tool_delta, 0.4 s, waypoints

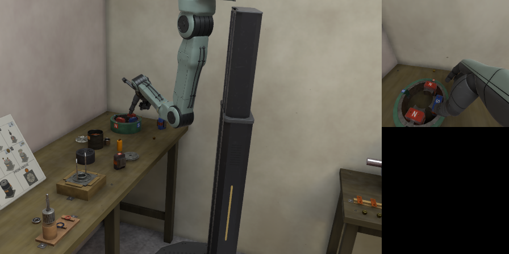R -255 704 2062, -37 90 23, 53 0 85, 47, tips 20 11 149, 20 102 150, 8 52 88, -13 49 78. Base. Camera 828, 2 36 93, 100 -6 0

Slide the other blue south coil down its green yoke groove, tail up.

R483552479499449505501t500500500i501501500m499501501r500500502 B500500500
